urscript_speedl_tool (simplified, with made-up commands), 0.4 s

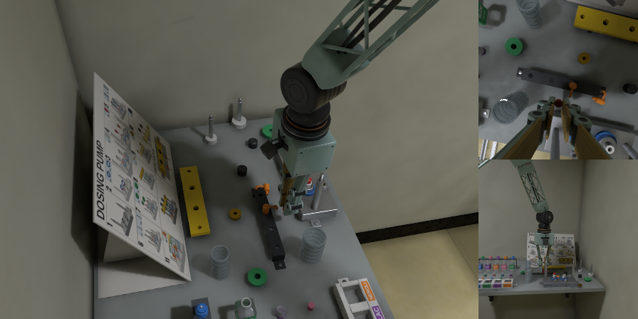R 143 805 628, 0 100 1, -30 -1 95, 15. Base. Camera 885, 3 73 68, 100 -4 0

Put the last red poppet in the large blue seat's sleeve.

speedl(in_tool([-0.112, 0.163, -0.066, 0.00, 0.00, 0.00]), a=5)
rq_move(240)
set_base([0.000, 0.000, 0.000])
